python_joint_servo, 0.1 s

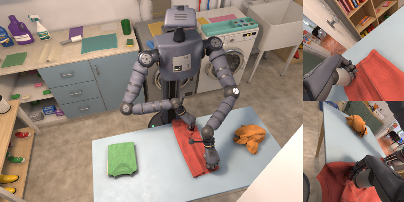R joints 40 36 -80 124 24 -64 38, 362 -10 33, 0 0 -100, 65 76 0, 0, tips 17 45 122, 21 59 126, 4 55 125, -13 52 122, -28 54 110. L joints 61 7 -80 61 29 -62 64, 662 -3 27, 0 1 -100, -100 1 0, 0, tips 15 -52 120, 22 -59 126, 4 -52 123, -13 -51 122, -28 -53 109. Torso joints 731. Base. Camera 1116 -384 1237, -65 11 -75, 23 97 -6
right.servo_j([0.700, 0.633, -1.401, 2.167, 0.413, -1.108, 0.660])
right.gripper.move(0.000)
right.move_thumb(0.017, 0.045, 0.122)
right.move_index(0.021, 0.059, 0.126)
right.move_middle(0.004, 0.055, 0.125)
right.move_ring(-0.013, 0.052, 0.122)
right.move_little(-0.028, 0.054, 0.110)
left.servo_j([1.068, 0.126, -1.389, 1.070, 0.498, -1.081, 1.110])
left.gripper.move(0.000)
left.move_thumb(0.015, -0.052, 0.120)
left.move_index(0.022, -0.059, 0.126)
left.move_middle(0.004, -0.052, 0.123)
left.move_ring(-0.013, -0.051, 0.122)
left.move_little(-0.028, -0.053, 0.109)
torso.move(0.731)
base.move(0.000, 0.000, 0.000)

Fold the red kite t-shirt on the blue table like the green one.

right.servo_j([0.695, 0.641, -1.401, 2.175, 0.410, -1.107, 0.661])
right.gripper.move(0.009)
right.move_thumb(0.015, 0.033, 0.125)
right.move_index(0.021, 0.059, 0.125)
right.move_middle(0.004, 0.060, 0.126)
right.move_ring(-0.012, 0.060, 0.122)
right.move_little(-0.028, 0.061, 0.110)
left.servo_j([1.069, 0.121, -1.384, 1.056, 0.507, -1.071, 1.102])
left.gripper.move(0.008)
left.move_thumb(0.015, -0.034, 0.125)
left.move_index(0.020, -0.059, 0.125)
left.move_middle(0.004, -0.058, 0.125)
left.move_ring(-0.013, -0.059, 0.122)
left.move_little(-0.028, -0.060, 0.109)
